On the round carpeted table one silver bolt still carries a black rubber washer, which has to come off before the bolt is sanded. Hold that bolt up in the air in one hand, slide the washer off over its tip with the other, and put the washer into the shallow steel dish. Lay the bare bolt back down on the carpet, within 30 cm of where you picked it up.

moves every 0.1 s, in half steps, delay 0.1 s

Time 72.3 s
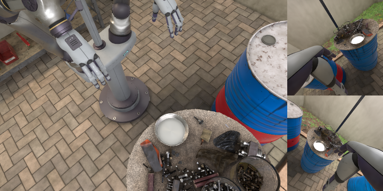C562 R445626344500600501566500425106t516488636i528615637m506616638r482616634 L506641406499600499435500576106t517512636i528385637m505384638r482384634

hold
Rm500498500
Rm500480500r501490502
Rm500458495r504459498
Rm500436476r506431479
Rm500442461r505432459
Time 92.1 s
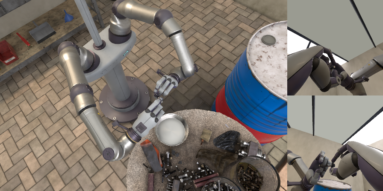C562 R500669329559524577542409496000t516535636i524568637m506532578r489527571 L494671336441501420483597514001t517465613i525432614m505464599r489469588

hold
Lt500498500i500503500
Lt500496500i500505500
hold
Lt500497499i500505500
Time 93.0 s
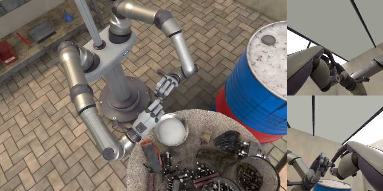C562 R500669329559524577542409496000t516535636i524568637m506532578r489527571 L494671336441501419483597514000t517460613i524440615m505464599r489469588

Lt500499498i500503497m500502495r500502495
hold
Lt501498499i500504498m500502495r500501495
Lm500502495r500501495
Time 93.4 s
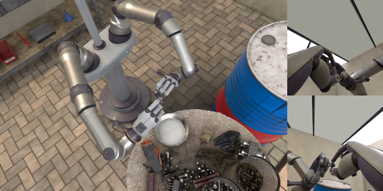C562 R500669329559524577542409496000t516535636i524568637m506532578r489527571 L494671336441501419483597514000t517460612i524441613m505466594r489471583

Lt500498500m500502495r500501495
Lm500502495r500501495
Lm500501495r500501495
hold
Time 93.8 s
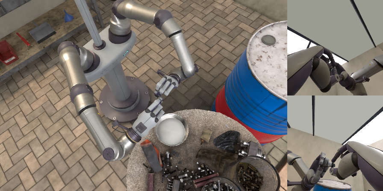C562 R500669329559524577542409496000t516535636i524568637m505532578r489527571 L494671336441501419483597514000t517459613i524441614m506468587r489472577

L501498496m500500496r500500496
L503496494
Rt504513497 L504496493m500500497r500499497
L505496491t501500499i500502499m500500499r500499500
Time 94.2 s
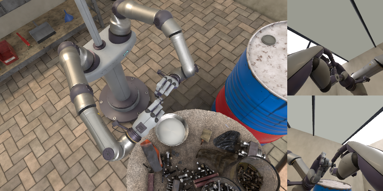C562 R500669329559524577542409496000t516535636i524568637m505532578r489527571 L494670335441501419483597514000t517459613i524441614m505468583r489472573

L505496488t500500499m500499502r500500502
L505498488m500499504r500500504
L504500490m500499504r500500504
L504500490
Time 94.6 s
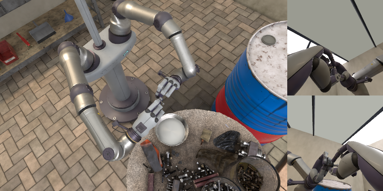C562 R500669329559524577542409496000t516535637i524568637m506532578r489527571 L495670333441501420483598514000t517460612i524441614m506467586r489472576

L505500488
L507500490m500500501r500500501
L503500494i500501500r500499500
Lt500501500i500499500m500500499r500500499
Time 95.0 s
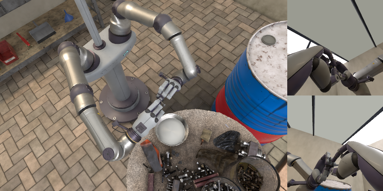C562 R500669328559524577542409496000t516535637i524568637m506532578r489527571 L496669331441501420483598514000t517460612i524441614m506467588r489471577

Lt500502500m500500499r500500499
Lt500503501i500498500
Lt500503502i500497500
Lt500505502i501493500m500500501r500500501
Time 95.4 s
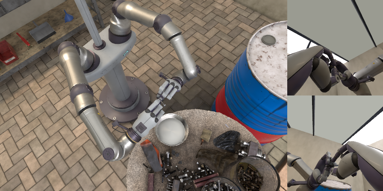C562 R500669329559524577542409496000t516535637i524568637m505532578r489527571 L496669331441501419483597514000t517462613i524438615m505467587r489471577

Lt500504500i501492500m500499506r500499506
Li501495499m500498509r500499508
Li500498500m500497508r500499508
Lm500498506r500499506
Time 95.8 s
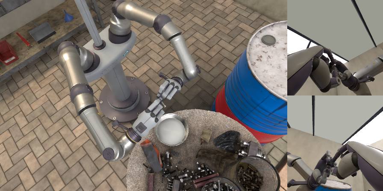C562 R500669329559524577542409496000t516534637i524568637m506532578r489527571 L496670331441501419483597514002t517466613i525431614m506466594r489470583

hold
hold
L507496504
L513492506
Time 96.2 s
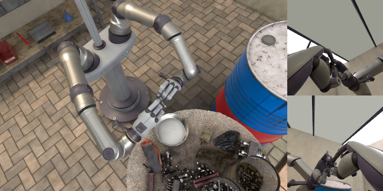C562 R500669329559524577542409496000t516534637i524568637m505532578r489527571 L497669331441501419483597514002t517466613i525431614m506464598r489470588

L520492510506502500500
L524496509510504498500
L530498506511504497500r500500501
L531500498511504497500
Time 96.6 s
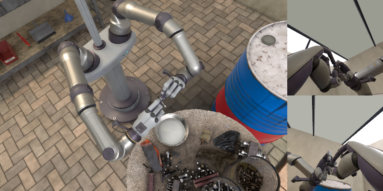C562 R500669329559524577542409496000t516534637i524568637m505532578r489527571 L503668333439507421485597521003t517467613i525431614m505464598r489470588

L531500490513504498500
L529502483513504498500
L520502475510504498500
L507504469510502498500
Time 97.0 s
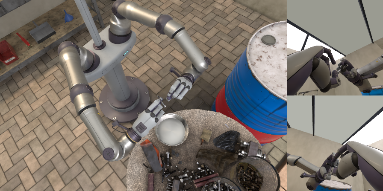C562 R500669329559524577542409496000t516534637i524568637m506532578r489527571 L507669329436514424487595529003t517467613i525431614m505464598r489470588

L493504469513502498500
L482502475510504498500
L478504480507502498500
L478504486
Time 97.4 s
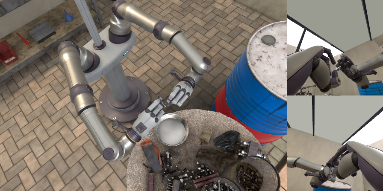C562 R500669329559524577542409496000t516534637i524568637m505532578r489527571 L504670324434520427489593536003t517467613i525431614m506464598r489470588

L478502491
L484502494
L493500496
hold
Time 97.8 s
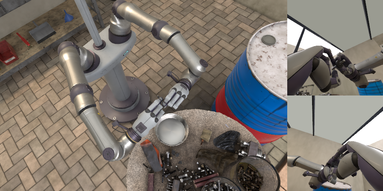C562 R500669329559524577542409496000t516534637i524568637m505532578r489527571 L501670322435521427489593536003t517467613i525431614m505464598r489470588

hold
hold
L499498501
L496498502t500497500i500503500
Lt500495500i500505500
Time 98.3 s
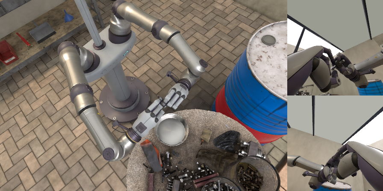C562 R500669329559524577542409496000t516534637i524568637m506532578r489527571 L500670322435521427489593536000t517465613i525433614m505464598r489470588

L500500500i500505500
Li500505500
L500500500i500505500
Lt500498500i500505500
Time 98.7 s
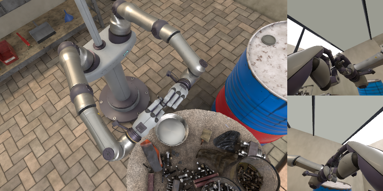C562 R500669329559524577542409496000t516534637i524568637m506532578r489527571 L500670323435521427489593536000t517461613i524438614m506464598r489470588

Lt500497500i500505500
Li500503500
Lt500500499i500502498r500500499
Lt501498497i500503496m500501496r500501496
